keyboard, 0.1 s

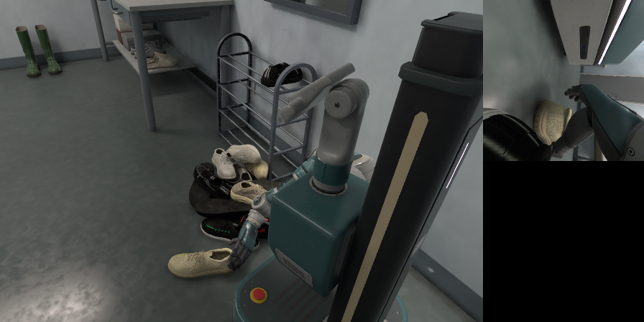R -15 997 815, -73 66 -15, 13 -8 -99, 96, tips 15 -15 121, 21 109 122, 4 109 123, -12 110 120, -28 107 100. Base. Camera 1057, 1 57 82, 100 -2 0

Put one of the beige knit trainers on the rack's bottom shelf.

> a5 f3
